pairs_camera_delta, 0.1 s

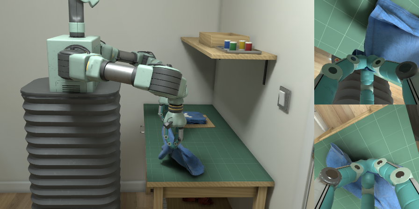R 71 170 1311, -3 96 28, -60 -24 77, 0, tips 0 -5 147, 6 2 148, -7 6 146. L 50 81 1624, -3 96 28, 90 14 -41, 0, tips 0 7 146, 5 -3 148, -10 -5 146. Base. Camera 672, 3 -96 -28

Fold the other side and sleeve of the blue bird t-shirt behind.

R: position x=+0 y=-1 z=+0 rotation rx=+0.0 ry=+0.0 rz=+0.1 grip=+37 thumb thumb_x=+0 thumb_y=+27 thumb_z=-19 index index_x=-35 index_y=-19 index_z=-31 middle middle_x=+29 middle_y=-19 middle_z=-25 | L: position x=+0 y=-2 z=+0 rotation rx=+0.0 ry=+0.0 rz=+0.0 grip=+31 thumb thumb_x=+0 thumb_y=-24 thumb_z=-16 index index_x=-31 index_y=+18 index_z=-29 middle middle_x=+32 middle_y=+18 middle_z=-25 | base forward=+0 left=+0 turn_left=+0.0
